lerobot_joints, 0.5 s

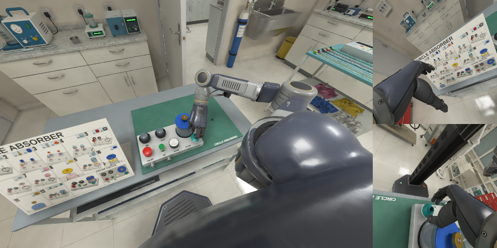R joints 66 81 -95 95 117 -98 -115, 344 -250 128, 4 9 -100, -81 59 2, 37, tips 14 21 124, 24 72 125, 6 73 125, -10 41 61, -21 40 56. L joints -91 -67 146 124 83 -114 16, 320 370 309, 0 0 -100, -100 0 0, 96, tips 15 12 123, 21 -106 124, 4 -106 125, -13 -107 122, -28 -104 102. Torso joints 556. Base. Head -30 54. Camera 96 -36 628, 51 -30 -81, -50 -86 0
{"right_j1.pos": 65.5, "right_j2.pos": 80.9, "right_j3.pos": -94.6, "right_j4.pos": 94.7, "right_j5.pos": 117.3, "right_j6.pos": -97.7, "right_j7.pos": -114.7, "right_grip.pos": 38, "right_thumb_x.pos": 14.5, "right_thumb_y.pos": 21.1, "right_thumb_z.pos": 124.3, "right_index_x.pos": 23.8, "right_index_y.pos": 72.4, "right_index_z.pos": 125.2, "right_middle_x.pos": 6.4, "right_middle_y.pos": 73.0, "right_middle_z.pos": 125.2, "right_ring_x.pos": -9.9, "right_ring_y.pos": 41.2, "right_ring_z.pos": 60.8, "right_little_x.pos": -21.4, "right_little_y.pos": 39.7, "right_little_z.pos": 55.6, "left_j1.pos": -90.9, "left_j2.pos": -67.0, "left_j3.pos": 146.1, "left_j4.pos": 124.0, "left_j5.pos": 82.9, "left_j6.pos": -113.9, "left_j7.pos": 16.2, "left_grip.pos": 100, "left_thumb_x.pos": 15.0, "left_thumb_y.pos": 12.0, "left_thumb_z.pos": 123.1, "left_index_x.pos": 21.1, "left_index_y.pos": -105.7, "left_index_z.pos": 124.2, "left_middle_x.pos": 4.0, "left_middle_y.pos": -106.2, "left_middle_z.pos": 125.3, "left_ring_x.pos": -12.5, "left_ring_y.pos": -106.9, "left_ring_z.pos": 121.5, "left_little_x.pos": -28.1, "left_little_y.pos": -104.4, "left_little_z.pos": 102.2, "t1.pos": 556.0, "forward.pos": 0.0, "left.pos": 0.0, "turn_left.pos": 0.0, "pan.pos": -30.3, "tilt.pos": 53.9}

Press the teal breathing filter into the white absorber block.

{"right_j1.pos": 74.1, "right_j2.pos": 97.4, "right_j3.pos": -96.3, "right_j4.pos": 87.8, "right_j5.pos": 129.9, "right_j6.pos": -105.6, "right_j7.pos": -130.1, "right_grip.pos": 53, "right_thumb_x.pos": 15.4, "right_thumb_y.pos": 13.6, "right_thumb_z.pos": 124.3, "right_index_x.pos": 23.8, "right_index_y.pos": 79.9, "right_index_z.pos": 125.1, "right_middle_x.pos": 6.2, "right_middle_y.pos": 79.8, "right_middle_z.pos": 125.1, "right_ring_x.pos": -9.9, "right_ring_y.pos": 41.0, "right_ring_z.pos": 64.4, "right_little_x.pos": -20.8, "right_little_y.pos": 39.1, "right_little_z.pos": 59.5, "left_j1.pos": -91.0, "left_j2.pos": -67.0, "left_j3.pos": 146.1, "left_j4.pos": 124.0, "left_j5.pos": 82.8, "left_j6.pos": -113.9, "left_j7.pos": 16.2, "left_grip.pos": 100, "left_thumb_x.pos": 15.0, "left_thumb_y.pos": 12.0, "left_thumb_z.pos": 123.1, "left_index_x.pos": 21.1, "left_index_y.pos": -105.7, "left_index_z.pos": 124.2, "left_middle_x.pos": 4.0, "left_middle_y.pos": -106.2, "left_middle_z.pos": 125.3, "left_ring_x.pos": -12.5, "left_ring_y.pos": -106.9, "left_ring_z.pos": 121.5, "left_little_x.pos": -28.1, "left_little_y.pos": -104.4, "left_little_z.pos": 102.2, "t1.pos": 555.8, "forward.pos": 0.0, "left.pos": 0.0, "turn_left.pos": 0.0, "pan.pos": -30.2, "tilt.pos": 53.9}
